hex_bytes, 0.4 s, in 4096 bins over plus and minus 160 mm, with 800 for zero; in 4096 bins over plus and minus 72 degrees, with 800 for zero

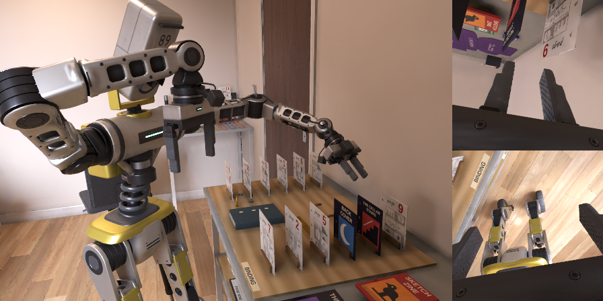R -80 205 675, 0 100 0, -54 0 -84, 110. L 405 389 997, 34 59 -73, 91 -2 41, 30. Base. Camera 604, -1 27 96, 100 5 0

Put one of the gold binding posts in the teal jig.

800800800800800800000B6387AA637E37DE7CFE11800800800
